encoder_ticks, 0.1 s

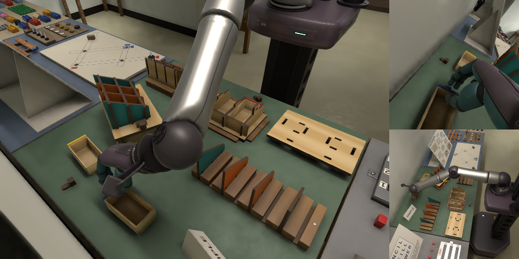R joints -1 88 36 31 91 -79 -53, 779 -23 826, 22 -16 -96, 4 -98 17, 18, tips 15 30 125, 23 63 125, 6 63 125, -10 40 66, -21 39 60. Torso joints 711. Base. Camera 891 307 1277, -55 -47 -69, -64 77 -2
2034,3048,2455,2400,3088,1154,1442,18,15,30,125,23,63,125,6,63,125,-10,40,66,-21,39,60,711,0,0,2048

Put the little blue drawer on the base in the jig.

2030,3060,2453,2390,3086,1158,1444,18,15,30,125,23,64,126,6,64,125,-10,40,66,-21,39,60,711,0,0,2048
